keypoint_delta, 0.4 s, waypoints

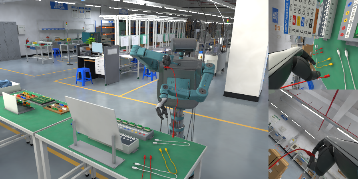R 206 263 1398, -27 58 -77, -18 -82 -55, 0, tips 17 35 106, 19 57 108, 6 45 63. L 223 633 1431, 37 82 -43, 76 0 65, 14, tips 15 -26 124, 15 -67 126, 6 -43 74. Base. Camera 832, 0 28 96, 100 -1 0

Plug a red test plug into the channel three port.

R500500500499496498501504502t503518488i503483488m500500500 L500500500503500503497500497t500500500i500500500m500500500 B500500500
